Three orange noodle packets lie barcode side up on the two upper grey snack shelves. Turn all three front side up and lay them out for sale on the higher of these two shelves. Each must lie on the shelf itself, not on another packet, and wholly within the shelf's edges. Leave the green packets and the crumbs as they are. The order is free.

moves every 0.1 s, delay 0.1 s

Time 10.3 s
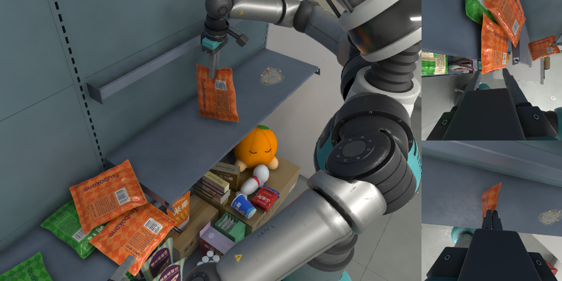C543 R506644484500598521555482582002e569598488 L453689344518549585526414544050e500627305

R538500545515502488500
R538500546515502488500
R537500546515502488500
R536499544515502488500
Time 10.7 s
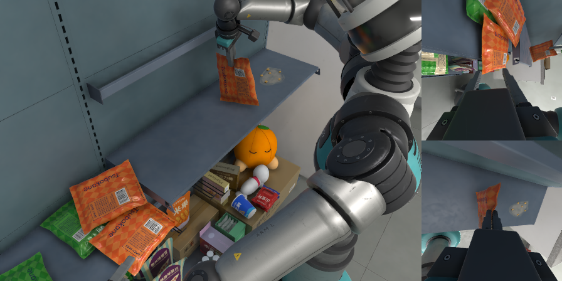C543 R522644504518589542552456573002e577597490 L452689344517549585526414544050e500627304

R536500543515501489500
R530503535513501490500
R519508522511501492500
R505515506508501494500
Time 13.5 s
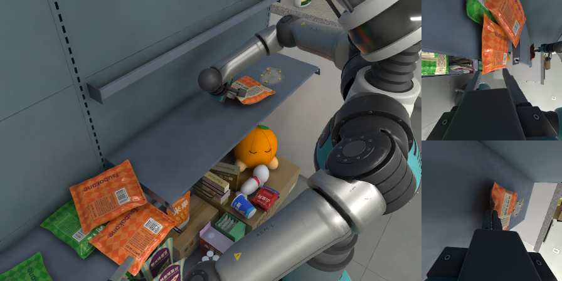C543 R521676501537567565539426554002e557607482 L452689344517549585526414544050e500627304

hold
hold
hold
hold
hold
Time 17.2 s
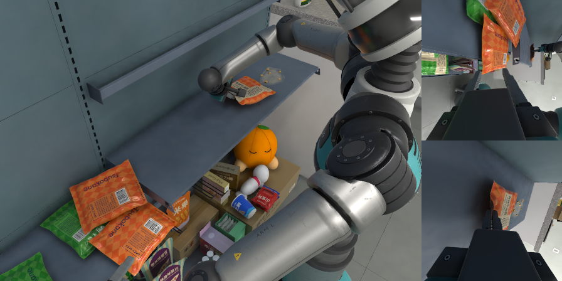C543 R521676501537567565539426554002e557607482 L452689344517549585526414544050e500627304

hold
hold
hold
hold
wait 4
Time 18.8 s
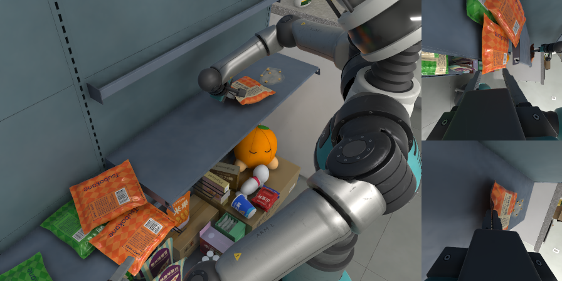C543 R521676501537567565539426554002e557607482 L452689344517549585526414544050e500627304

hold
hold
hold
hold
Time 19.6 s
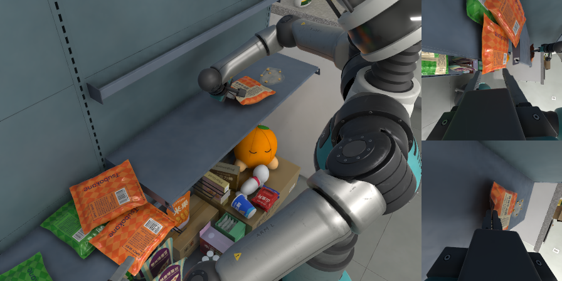C543 R521676501537567565539426554002e557607482 L452689344517549585526414544050e500627304

hold
hold
hold
R500500500500500500534
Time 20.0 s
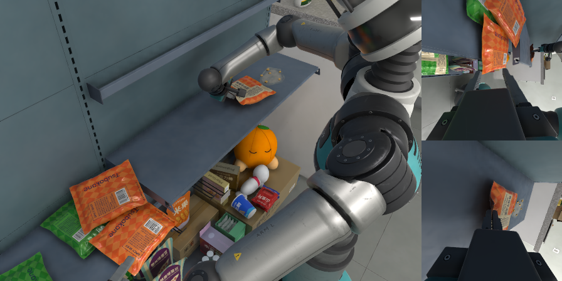C543 R521676501537567565539426554002e557607482 L452689344517549585526414544050e500627304

hold
hold
hold
hold
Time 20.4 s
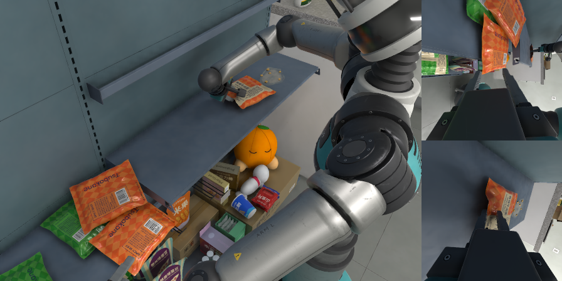C543 R521676501537567565539426554031e557607482 L452689344517549585526414544050e500627304

hold
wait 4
R498498495
R494495489
R488489480500500502500e487492495
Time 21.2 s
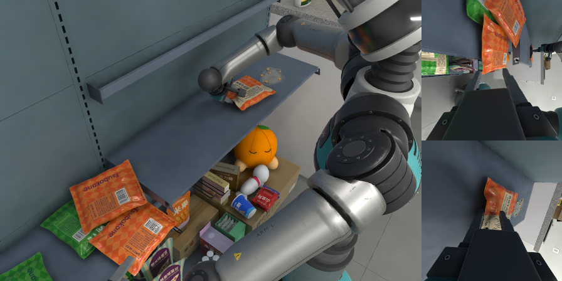C543 R521675500537567565539426554036e555607481 L452689344517549585526414544050e500627304

R484484473500501504514e481482493
R481479466500502509500e482476493
R479477462499503514500e485471494
R477479459498504519500e486470493
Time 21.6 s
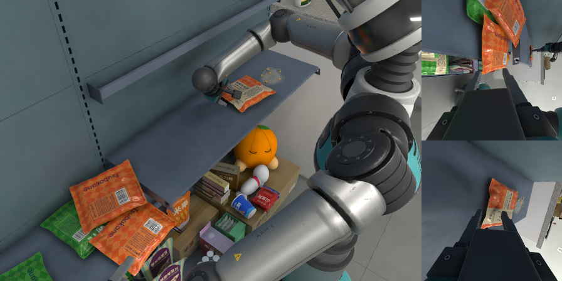C543 R513668487531570564548430554050e548597479 L452689344517549585526414544050e500627304

R475483456498504523500e490480493
R473489453497505526500e490491493 L500500500
R473494451496506527500
R472497450495506527500
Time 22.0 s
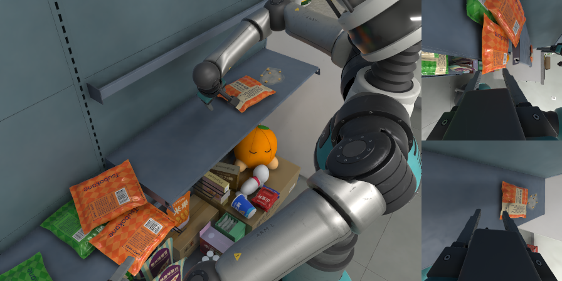C543 R503662468508580560572454552050e543592475 L452689344517549585526414544050e500627305

R472498449494506527500
R471498450493506527500
R471499450493506526500
R472500450492506526500
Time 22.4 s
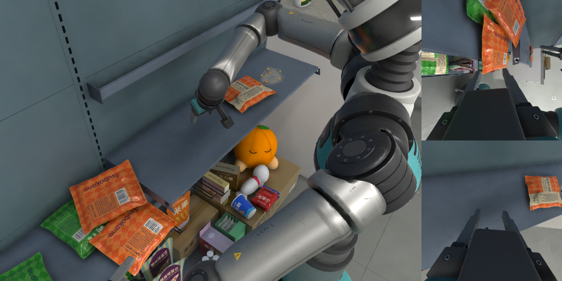C543 R490661446480582553588491547050e535595468 L452689344517549585526414544050e500627305

R473501449491506525500
R472502449491506525500
R472502450490505524500e480510470
R473502450489504524500e481504469
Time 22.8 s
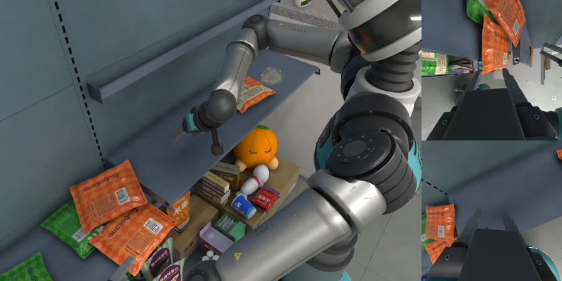C543 R478661423454576546588530538050e527601456 L452689344517550585526414544050e500627304

R473502450489504524500e480499463
R473504450489504523500e482501461
R474506452488504522500e484499458
R479514459489503519500e489507461
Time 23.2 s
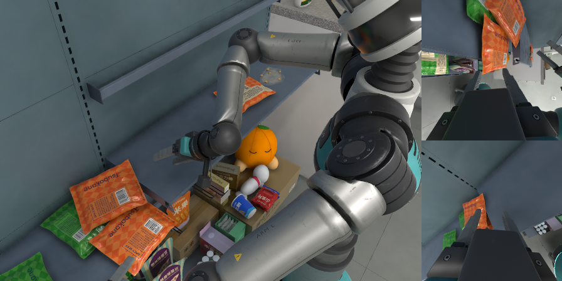C543 R467663401432563537573563526050e519601438 L452689344517550585526414544050e500627304

R482520466491502516500e494517466
R488520476493501512500e499522477
R493515485495500507500
R497508494
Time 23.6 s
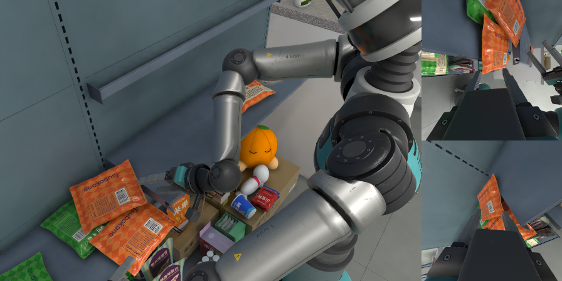C543 R460670388421552532558580515050e518608427 L452689344517549585526414544050e500627304

R499504499499500501500
hold
hold
hold
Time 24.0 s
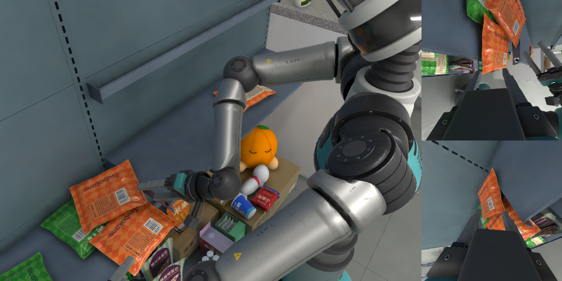C543 R460672387420551532557581514050e518609427 L452689344517549585526414544050e500627304

hold
R499505500500501499500
R497511500500503499500
R495518500500506498500
R493522500500508498500
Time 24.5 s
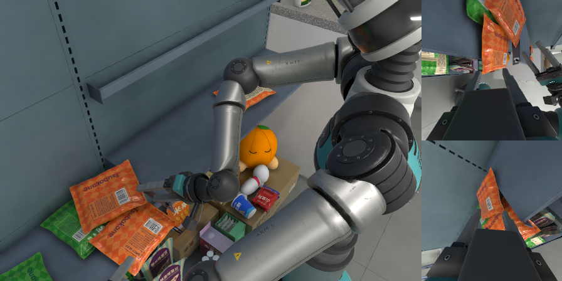C543 R459675388421552534558581512050e518612424 L452689344517549585526414544050e500627304

R491522500500508498500
R489518501500506499500
R486511504500503499500
R483504505
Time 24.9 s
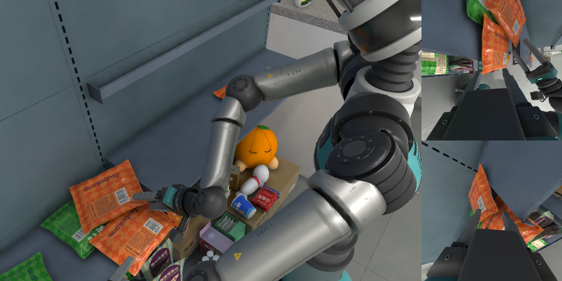C543 R454683388427553542561579506050e520618417 L452689344517549585526414544050e500627304

R482501506500500500500
R482500506
R485500505
R490499504
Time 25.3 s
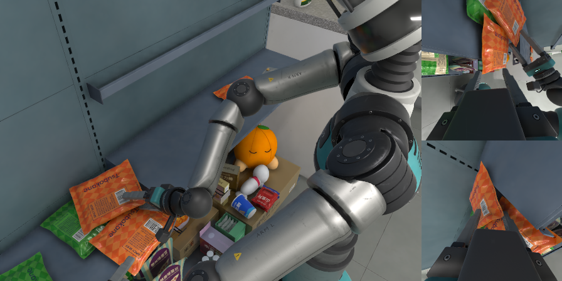C543 R447684391427553543561579506050e520618415 L452689344517549585526414544050e500627304

R495500502
hold
hold
R500500499500500500492
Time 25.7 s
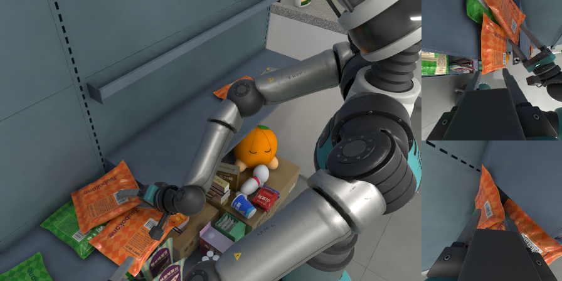C543 R445684391427553543561579506050e520618415 L452689344517549585526414544050e500627304

hold
R500500500500500500492
R501500500500500500492
R500499500500500500492
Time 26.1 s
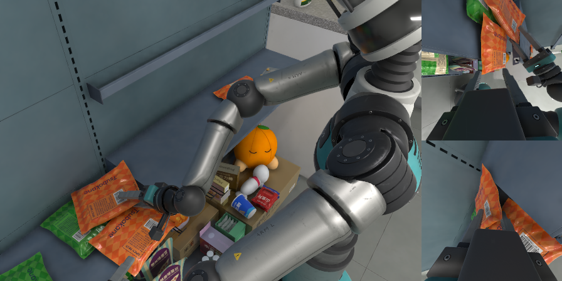C543 R445684391427553543561579506034e520618415 L452689344517549585526414544050e500627305

R500499500500500500492
R500500501500500500492
R500500501500500500492
R499500500500500500492
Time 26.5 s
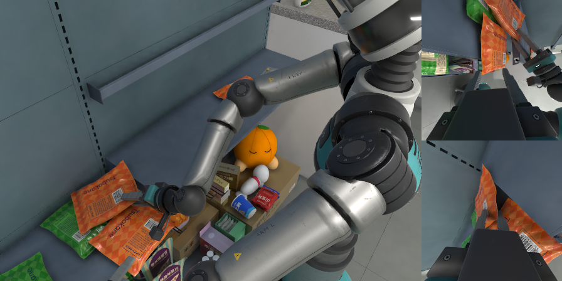C543 R445684391427553543561579506018e520618415 L452689344517549585526414544050e500627305

R500500500500500500492
R500500500500500500494
R500500500500500500496
R500500500500500500497
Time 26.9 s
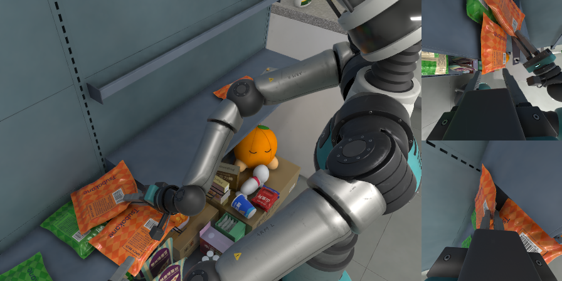C543 R445684391427553543561579506005e520618415 L452689344517549585526414544050e500627305

hold
R500500500500500500497
hold
hold
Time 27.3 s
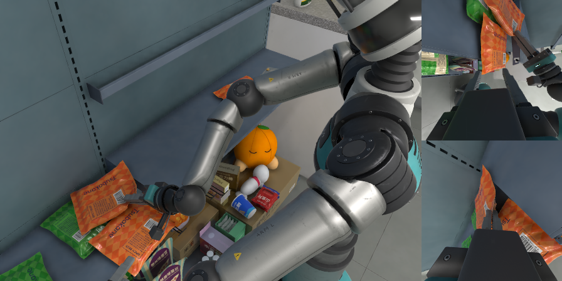C543 R445684391427553543561579506002e520618415 L452689344517549585526414544050e500627305

hold
hold
R499494500499500498500
R498487501497500496500
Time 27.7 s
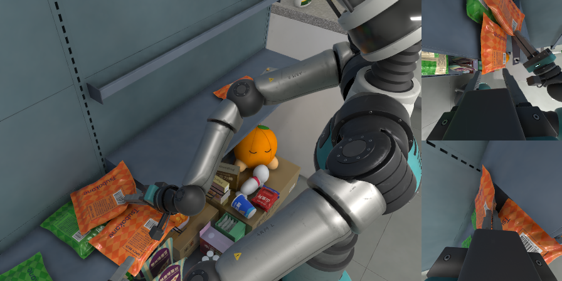C543 R445684391427554542561579506002e520617415 L452689344517549585526414544050e500627304

R497477503496500493500
R495468504496500490500
R494460505498497488500
R494456507502494487500
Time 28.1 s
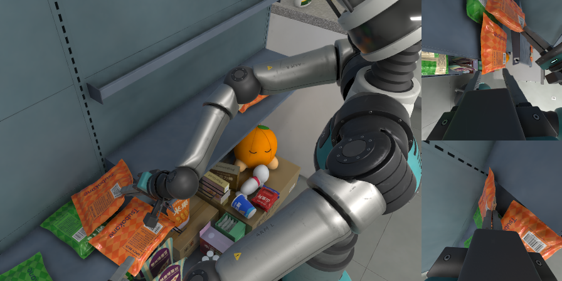C543 R443672392434564539570571502002e517607422 L452689344517549585526414544050e500627305

R493453509508491487500
R493451511513489488500
R493450513515488488500
R494450515516487488500
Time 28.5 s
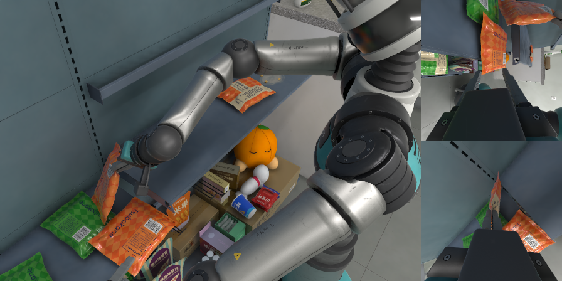C543 R440652396441571539581555521002e516592424 L452689344517549585526414544050e500627305

R500455518516486488500
R508461524515486487500
R518472531515486487500
R526481537515486487500
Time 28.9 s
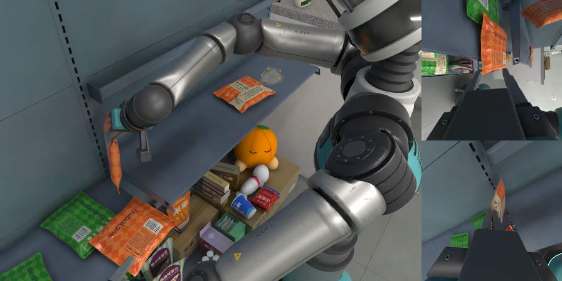C543 R441633406446572544582532548002e518579431 L452689344517549585526414544050e500627305

R530490540514487486500
R532496542513487486500
R533500543514487486500
R533502543514487485500
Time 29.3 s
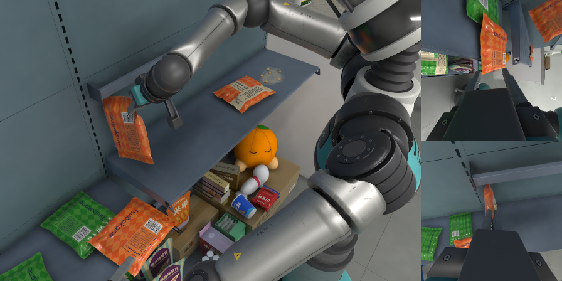C543 R455630423451573548573504568002e525572448 L452689344517549585526414544050e500627305

R533502542513486485500
R533502543512486485500
R533502543512487485500
R533502543512487485500
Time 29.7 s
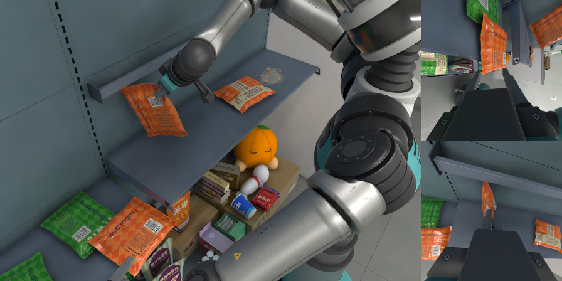C543 R469631442456573553556476580002e536568463 L452689344517549585526414544050e500627305

R533502542512487484500
R533502543512486484500
R532502543512486484500
R532502542511487484500
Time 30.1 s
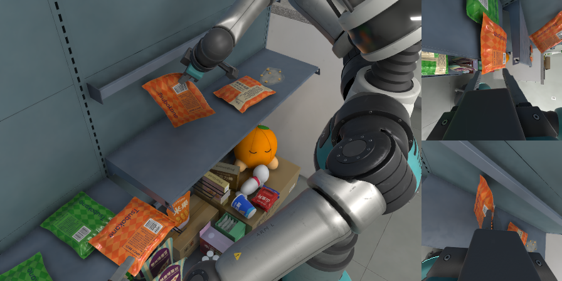C543 R483632460462573557530451582002e551567475 L452689344517549585526414544050e500627305

R532502540511487484500
R530504536510488485500
R523509522509490488500e520509512
R514514506507493492500e504513506
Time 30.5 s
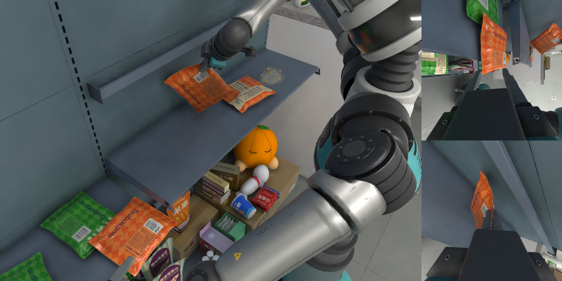C543 R496634477467572561503436577002e564569483 L452689344517549585526414544050e500627305

R506521489506497496500e484512498
R500526478504499499500
R497532472503500500500
R497536472503500500500
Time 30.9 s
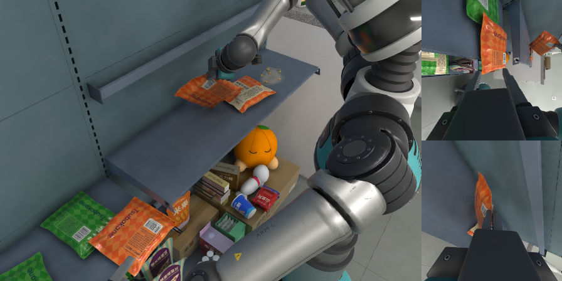C543 R498643471468569565495430572002e553575479 L452689344517550585526414544050e500627304

R497539473503500500500
R497540475503500500500
R498541477502500500500
R498539480502500500500
